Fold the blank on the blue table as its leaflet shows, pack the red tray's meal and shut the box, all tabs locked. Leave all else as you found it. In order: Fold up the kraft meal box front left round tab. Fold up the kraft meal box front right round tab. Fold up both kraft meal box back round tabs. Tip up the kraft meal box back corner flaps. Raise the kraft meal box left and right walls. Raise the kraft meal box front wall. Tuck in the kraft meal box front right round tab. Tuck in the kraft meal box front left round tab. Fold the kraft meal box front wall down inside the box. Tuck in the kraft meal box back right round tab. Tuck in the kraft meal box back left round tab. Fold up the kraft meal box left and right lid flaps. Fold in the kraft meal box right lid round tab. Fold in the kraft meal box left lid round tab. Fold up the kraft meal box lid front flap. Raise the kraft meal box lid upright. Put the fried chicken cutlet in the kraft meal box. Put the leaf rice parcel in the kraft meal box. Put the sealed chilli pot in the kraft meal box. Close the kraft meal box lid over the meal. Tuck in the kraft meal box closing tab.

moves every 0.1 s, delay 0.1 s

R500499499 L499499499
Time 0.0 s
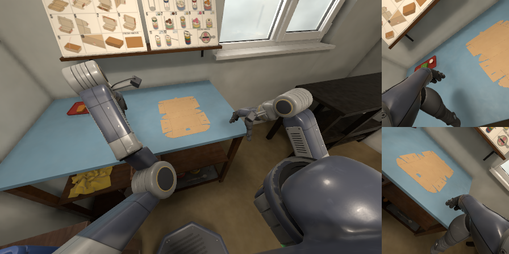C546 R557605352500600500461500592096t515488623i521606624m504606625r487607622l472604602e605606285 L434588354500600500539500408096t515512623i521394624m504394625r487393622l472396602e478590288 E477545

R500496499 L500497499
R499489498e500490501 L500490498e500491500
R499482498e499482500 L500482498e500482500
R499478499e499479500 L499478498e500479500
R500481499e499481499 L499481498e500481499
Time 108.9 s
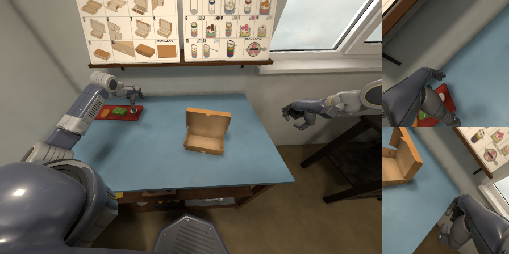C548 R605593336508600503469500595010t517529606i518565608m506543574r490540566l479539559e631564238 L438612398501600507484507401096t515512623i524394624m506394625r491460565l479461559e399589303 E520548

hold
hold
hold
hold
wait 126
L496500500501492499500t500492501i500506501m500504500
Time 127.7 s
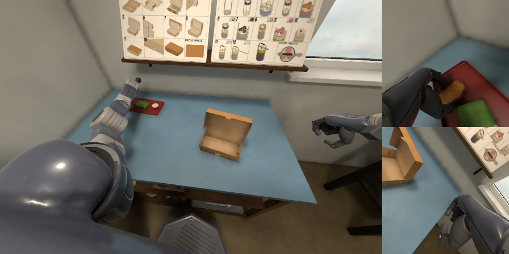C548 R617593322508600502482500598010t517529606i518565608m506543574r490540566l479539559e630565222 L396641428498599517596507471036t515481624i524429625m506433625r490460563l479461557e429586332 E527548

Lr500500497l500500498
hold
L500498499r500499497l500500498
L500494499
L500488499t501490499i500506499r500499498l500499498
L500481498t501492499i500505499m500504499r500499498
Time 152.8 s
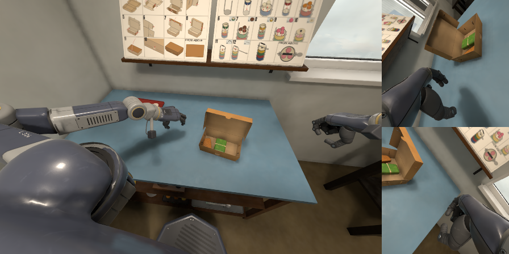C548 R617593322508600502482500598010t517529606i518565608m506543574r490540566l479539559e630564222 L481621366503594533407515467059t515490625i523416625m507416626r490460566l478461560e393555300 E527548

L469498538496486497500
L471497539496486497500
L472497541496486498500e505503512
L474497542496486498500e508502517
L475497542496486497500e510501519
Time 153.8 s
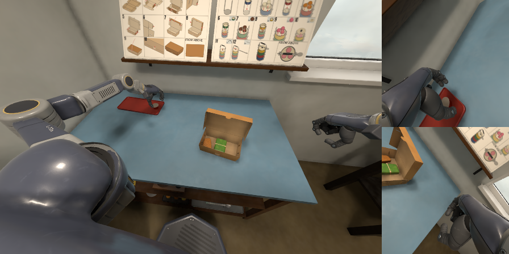C548 R617593322508600502482500598010t517529606i518565608m506543574r490540566l479539559e630564222 L450620412501599516439514422059t515490625i523416625m507416626r490460566l478461560e400562312 E527548

L480504534496486497500e521504524
L486511524496486497500
L491515514497486498500
L496514506498490499500
L499510501
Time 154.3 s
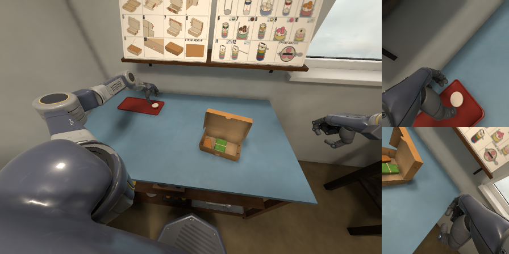C548 R617593322508600502482500598010t517529606i518565608m506543574r490540566l479539559e630564222 L441626426503600508462509408059t515490625i523416625m507416626r490460566l478461560e410564323 E527548

L500505498500499500500
hold
hold
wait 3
L501498499
hold
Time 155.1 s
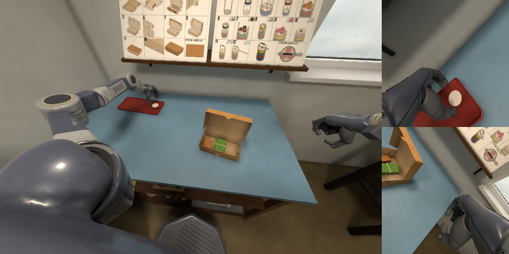C548 R617593322508600502482500598010t517529606i518565608m506543574r490540566l479539559e630564222 L441628426503600508464509407059t515490625i523416625m507416626r490460566l478461560e410565324 E527548

hold
hold
L501503499
L501509498
L501515498
L501519498
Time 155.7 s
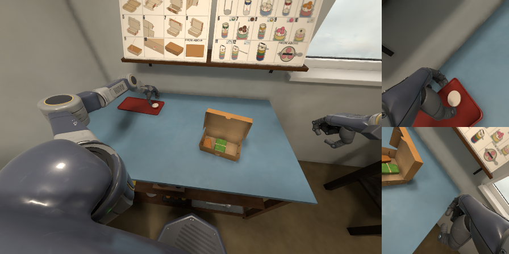C548 R617593322508600502482500598010t517529606i518565608m506543574r490540566l479539559e630564222 L442629426503600508464509407059t515490625i523416625m507416626r490460566l478461560e411566324 E527548

L501519499
L500516499
L500510499e504504503
L500505499
hold
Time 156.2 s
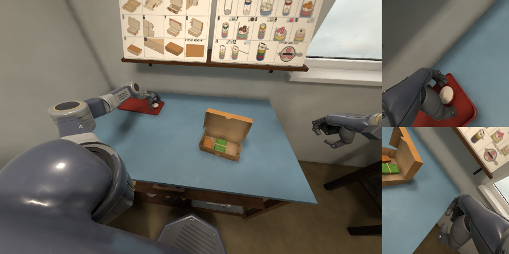C548 R617593322508600502482500598010t517529606i518565608m506543574r490540566l479539559e630564222 L442639426503600508464508407059t515490625i523416625m507416626r490460566l478461560e412572324 E527548

hold
L500499499t500497500i500504500m500505500
Lt500496500i500505500
Lm500506500
Lt500496500i500505500m500506500
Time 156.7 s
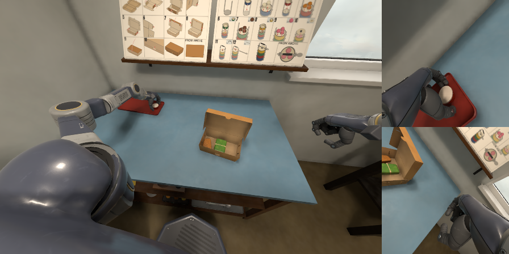C548 R617593322508600502482500598010t517529606i518565608m506543574r490540566l479539559e630565222 L442640426503600508464509407052t515488625i523420625m507420626r490460566l478461560e412572325 E527548

Lt500496500i500505500m500506500
Lt500496500i500505500m500506500
Lt500496500i500505500m500506500
Lt500495500i500505500m500506500
Lt500495500i500505500m500506500
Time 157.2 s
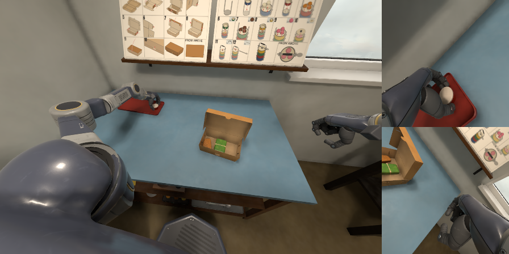C548 R617593322508600502482500598010t517529606i518565608m506543574r490540566l479539559e630565222 L442640426503600508464509407039t515482625i523427625m507429626r490460566l478461560e412572325 E527548

Lt499500499i500505500m500501499
Li500505500
Li500505500
Lt500499500i500505500
Lt501495500i500501500m500502500l501500499
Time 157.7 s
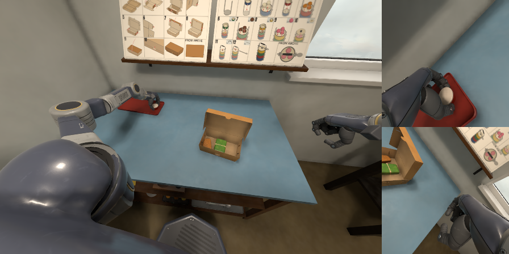C548 R617593322508600502482500598010t517529606i518565608m506543574r490540566l479539559e630565222 L442640426503600508464509407036t515483624i523434626m507431625r490460566l478461560e412572325 E527548

Lt501491499i500502499m500503499r500500497l501499497
Lt501492499i500501499
Li500503499r500500497l501500497
Lt501493499i499504499m499503499r500500497l500500498
Lt501492499m499504499l500500498
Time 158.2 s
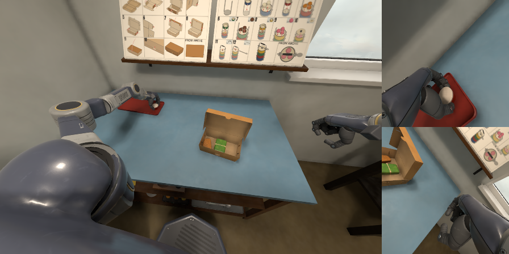C548 R617593322508600502482500598010t517529606i518565608m506543574r490540566l479539559e630565222 L442640426503600508464509407034t515481624i524433625m507431625r490460563l479461557e412572325 E527548

Li499505499m500505499r500500497l500500498
Lr500500497l501499498
L500498499m500504499l501499498
L500493498t500491499r500499497l500499498
L500487498
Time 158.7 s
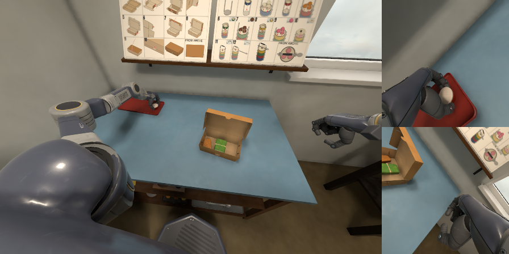C548 R617593322508600502482500598010t517529606i518565608m506543574r490540566l479539559e630565222 L442639426503600508464509407033t515481624i524434625m506432625r490460559l479460553e412572325 E527548

L501479496
L505474492r500499499l500499499
L512474480
L519479467e485468485
L523486459r500499499e487463483
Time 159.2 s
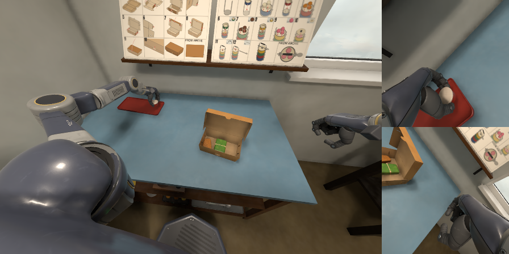C548 R617593321508600502482500598010t517529606i518565608m506543574r490540566l479539559e630565222 L446628420503600508464509407033t515481624i524434625m506432625r490458557l478458552e408564321 E527548

L524490456t500489499m500505499
L525493455t500488498i499505498l500500499
L526495455i499506498e496476487
L526497455t501488498m500506498e492492486
L526497456e491503488
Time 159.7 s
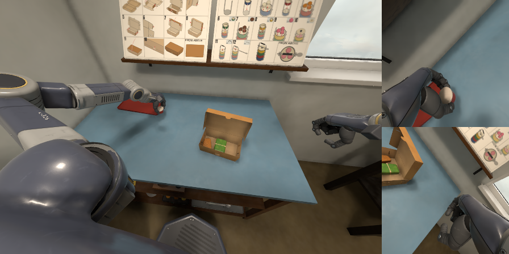C548 R617593322508600502482500598010t517529606i518565608m506543574r490540566l479539559e630564222 L460623396503600509464509407032t514480624i523434625m506432625r490457556l478458551e403545312 E527548

L527497456
L527497457
L528497458
L531498459e500506504
L532498460e506507511
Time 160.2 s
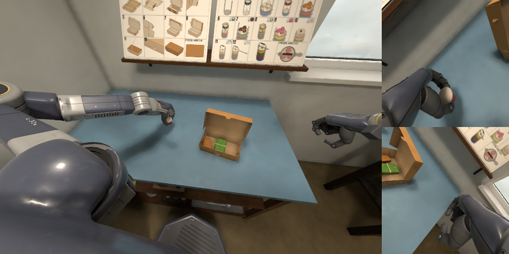C548 R617593322508600502482500598010t517529606i518565608m506543574r490540566l479539559e630564222 L475622372503600509464509407032t515480624i523434625m506432625r490457556l478458551e399546307 E527548

L534498462e511509518
L535499464e517511525
L537499466e522511531
L540499469e533512538
L542499472e542511541
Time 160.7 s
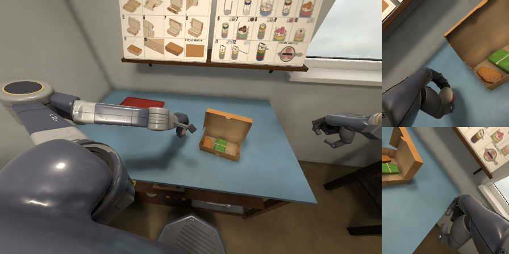C548 R617593322508600502482500598010t517529606i518565608m506543574r490540566l479539559e630564222 L495621353503600508464509407032t515480624i523434625m506432625r490457556l478458551e405552317 E527548

L544500476e550510541
L546500478e558511537
L547500481e560509532
L548501484e561510525
L549501488e561509518
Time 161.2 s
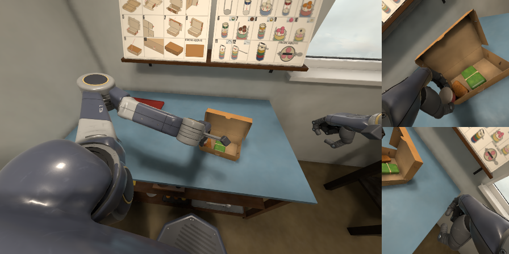C548 R617593322508600502482500598010t517529606i518565608m506543574r490540566l479539559e630565222 L520622341503600508464509407032t515480624i523434625m506432625r490457556l478458551e433558338 E527548

L548502491t501492499i500504500m500504499e557509511
L545502495e551508505
L541502499e544505501
L534501501i499504499
L526501502t500490498i499505498m500505498
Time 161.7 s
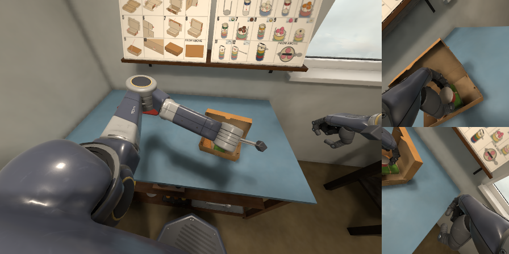C548 R617594322508600502482500598010t517529606i518565608m506543574r490540566l479539559e630565222 L545623338503600508464508407033t515481625i524434626m506431625r490457556l478458551e462562344 E527548

L517501502t500492498i499504498
L510500501
L504500500m500504499
Li500503500
hold
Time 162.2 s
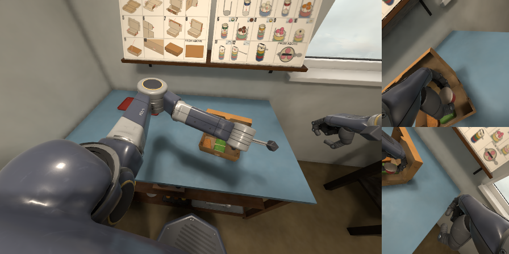C548 R617594322508600502482500598010t517529606i518565608m506543574r490540566l479539559e630565222 L553624339503600508464508407033t515481624i523434625m507432625r490457556l478458551e471564343 E527548

L499499499
L499500499
L499506501
L500513503
L500521503e503510499
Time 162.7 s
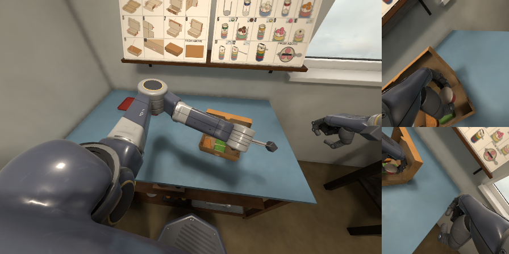C548 R617594322508600502482500598010t517529606i518565608m506543574r490540566l479539559e630565222 L553626339503600508464509407033t515481624i524434626m507432625r490457556l478458551e471564343 E527548

L499527502e503511499
L499526501e501514499
L499521500e501512499
L499515499e502508499
L499507499t501494500m500503499
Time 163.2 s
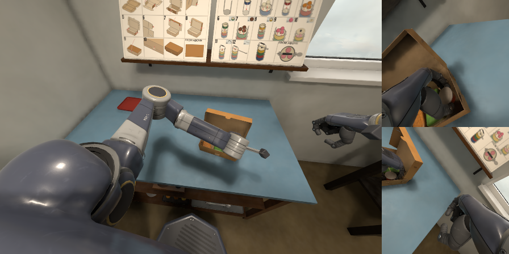C548 R617593322508600502482500598010t517529606i518565608m506543574r490540566l479539559e630564222 L553639340503600508464509407033t515481624i524434626m507432625r490457556l478458551e472570343 E527548

L499502499t500498500i500501500m500501500
Lt500501500i500499500m500499500
Lt500502500i500497500m500498500
Lt500503500i500496500m500496500
Lt500504500i500495500m500495500
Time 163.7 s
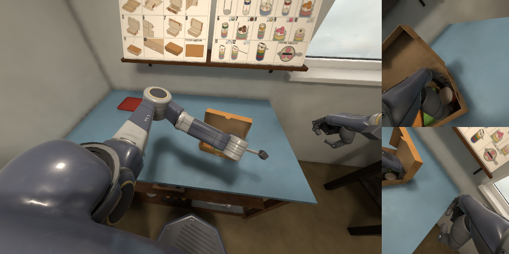C548 R617593322508600502482500598010t517529606i518565608m506543574r490540566l479539559e630564222 L553640340503600508464509407037t515483624i524432626m507430625r490457556l478458551e472571342 E527548

Lt500504500i500491500m500493500r500501502l501501504
Lt500501500r500502506l500501503
Lt500498500r500500505l501502506
Lr500501503l500501503
Lr500500502l500500503
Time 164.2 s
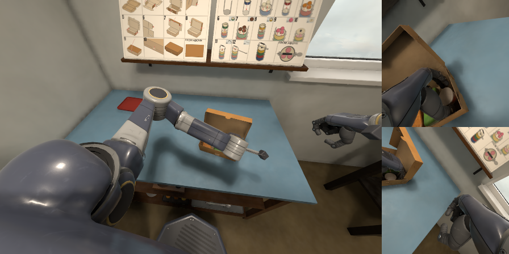C548 R617593322508600502482500598010t517529606i518565608m506543574r490540566l479539559e630564222 L553640340503600508464509407048t515485624i524423626m507423626r490459561l478460556e472571342 E527548

Lr500500502l500500502
Lr500500502
Lr500500502
Lr500500502l501500501
Lr500500502
Lr500501501l500500501
L498500500r500501501
hold
L498500500
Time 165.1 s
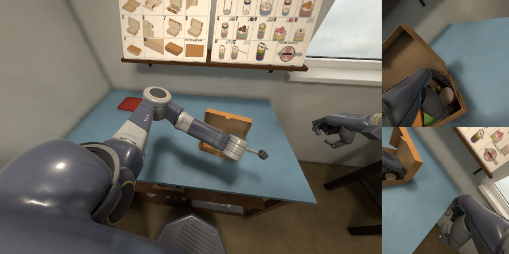C548 R617593322508600502482500598010t517529606i518565608m506543574r490540566l479539559e630564222 L553640340503600508464509407047t515484624i524423626m507422626r490460566l478460559e472571342 E527548

hold
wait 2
R494500504500494500500 L499495499
R489500508501487499500 L499489499
R483501514501485499500 L498482499
R477501519501485500500 L497476497e499486501
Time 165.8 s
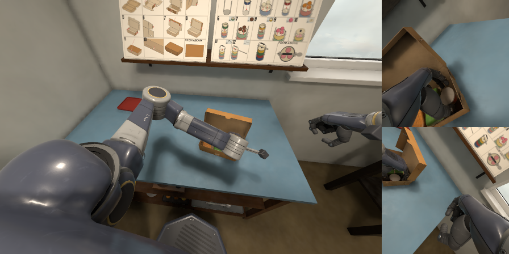C548 R615593324509600503472499596010t517529606i518565608m506543574r490540566l479539559e630566225 L553638340503600508464509407047t515484624i524423626m507422626r490460566l478460559e471570343 E527548

R471502524501485499500 L492471491501500499500e495483502
R467502528501486499500e494498536 L486470482503501498500e492485502
R464502531501486499500e491499539 L480475475504502496500e490490502
R463502531501486500500e488501541 L475481471504503495500e489494502
R464503530501485500500e486500540 L470488471505503496500e489496502
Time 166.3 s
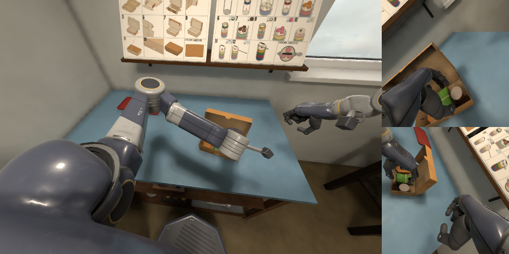C548 R599595338508599507446499584010t517529606i518565608m506543574r490540566l479539559e627566242 L548624333507599512463513408047t515484624i524422626m507422626r490460566l478460559e468563343 E527548

R464504530501485499500 L468494472505503496500e490499501
R464503530501486499500 L471497476505503495500e491501501
R463504530501486499500 L475499480504503495500e494502500
R463505528501485500500 L480500484504503496500
R462506527502485500500 L486500488504503496500
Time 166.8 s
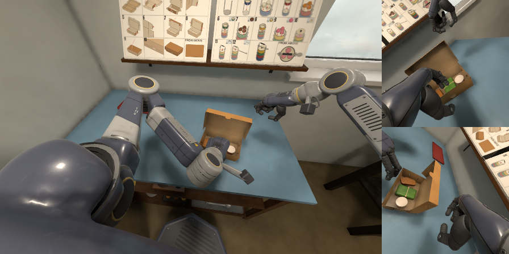C548 R580597355507599509425499566010t517529606i518565608m506543574r490540566l479539559e617566264 L533620320517596520459526412047t515484624i524422626m507422626r490460566l478460559e463562344 E527548

R461509524502486499500 L493500493
R461512520501486499500 L498500497501500499500
R464514513501487500500e473502524
R467515507501489500500 L500500499
R474513503501494500500
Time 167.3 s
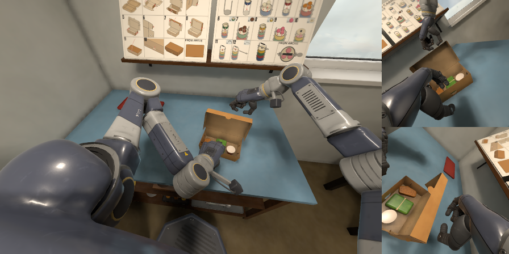C548 R558603368504599512410499543010t517529606i518565608m506543574r490540566l479539559e601568280 L529620317522595524459531414047t515484624i524422626m507422626r490460566l478460559e464564343 E527548

R479510500501498500500
R487507499
R492504499
hold
hold
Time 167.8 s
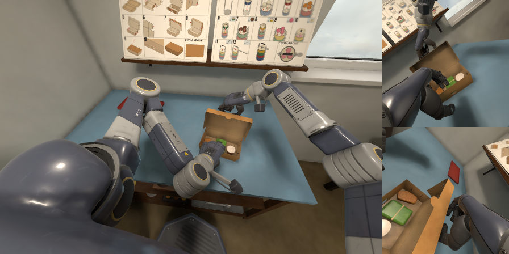C548 R548609369504599513407499537010t517529606i518565608m506543574r490540566l479539559e596570284 L529620317522595524458531414047t515484624i524422626m507422626r490460566l478460559e464564343 E527548

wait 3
L500500499
hold
hold
L501500498
hold
Lt501500500
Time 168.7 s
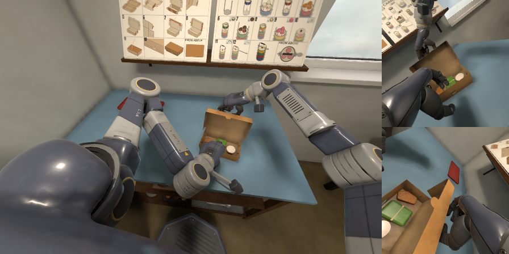C548 R548609369504599513407498537010t517529606i518565608m506543574r490540566l479539559e596571283 L530620317522595524458531414047t515484624i524422626m507422626r490460566l478460559e464564343 E527548

Lt516492501i500490500m500496501r500500501
Lt541473494i501469495m499482502r499501515l501501506
Lt552451478i502446481m499447494r496475547l497494529
Lt538436461i502450476m498441485r493424548l486458544
Lt499434454i501471482m498452480r493402519l478425525
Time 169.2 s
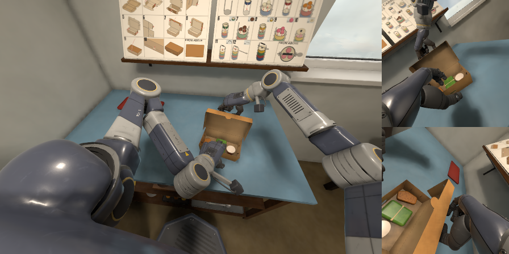C548 R548609369504599513407498537010t517529606i518565608m506543574r490540566l479539559e596571283 L530620317522595524459531414050t554461620i525392621m506401628r490460585l481461568e464564343 E527548

Lt486456467i500489491r495418484l483425498
Lt490482486i501492492m499489491r499469485l494464490
Lt497497498i501498498m500502502r500493495l500489492
Lt497507509i502510509m500549519r502527516l501505504
Lt489514516i502520516m501598499r505578509l509542511
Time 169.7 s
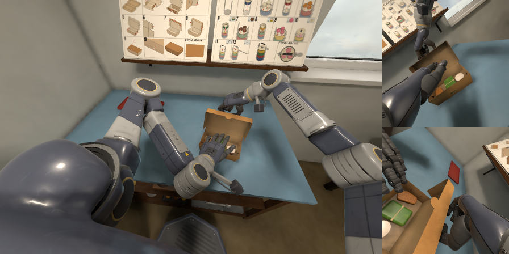C548 R548609369504599513407498537010t517529606i518565608m506543574r490540566l479539559e596571283 L530620317522595524458531414029t560399576i527359599m504352608r482362604l458386593e464564343 E527548

Lt479520516i502524517m501597458r507598470l518576489
Lt480517513m500558442r506572444l517569460
Lt485510504r503526447l515534453
Lt494502499i500507503
Lt497502499m500500493r500499492l501500493
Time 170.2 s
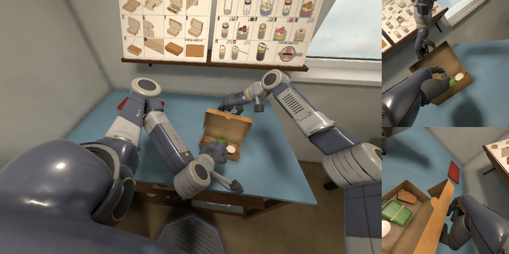C548 R548609369504599513407498537010t517529606i518565608m506543574r490540566l479539559e596571283 L530620317522595524459531414000t535420596i529385619m505460571r490464567l478464565e464564343 E527548

R500499498 L499500499501501501500t499502500m500499495l500500498
R499498496 L496500500504504506500r500499499l500500498
R498498492500501500500 L492501500507508510500e502483500
R496498488 L490502499508510512500r500500499l500500498e503482499
R494498484499500501500 L489503498509510513500e506482500
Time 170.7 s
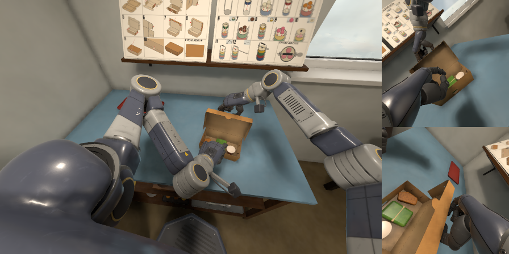C548 R548608367504599513408498538010t517529606i518565608m506543574r490540566l479539559e597571282 L528620317516595528451532419000t533422595i529390621m505460564r490462559l478463556e465560343 E527548

R493499480498500501500 L488504497508510513500l500499499
R491501477498500501500 L487504496508510513500
R490505474498500501500 L487503496509510512500
R490508472497500501500e511505490 L488503497509510512500
R490512473497500501500e510506490 L488503497508509513500
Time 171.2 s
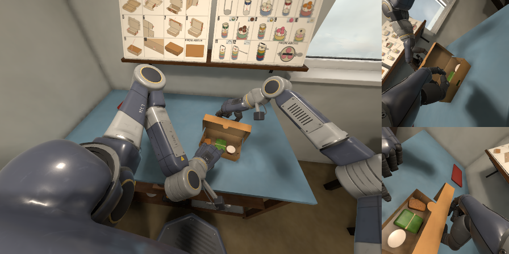C548 R544609356502599511408498538010t517529606i518565608m506543574r490540566l479539559e603574277 L520622317500591542429529436000t533422595i529390621m505460564r490463558l478462555e470553342 E527548

R490516474497500501500e508511490 L489503497508509513500
R491519477497500501500e506515490 L489503497508510512500
R492521480497499501500e504513492 L489503497508510512500
R493521484498499502500t501500501 L490504497508510513500
R495521488498500501500 L492504497509510513500e520495494
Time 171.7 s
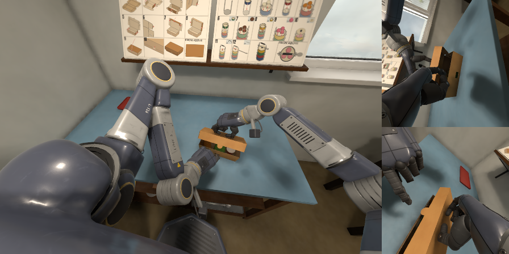C548 R538619343501600505407499538010t517529606i518565608m506543574r490540566l479539559e608579272 L514624316488582556412518455000t533422595i529390621m505460564r490463558l478462555e477549341 E527548

R497519491498500501500 L493505497509509512500e522497494
R498517493498500501500 L494505498508509512500e519498493
R498514495 L496506499508510513500
R499511497499500500500 L498507500508510513500
R499509498 L502508502508509512500
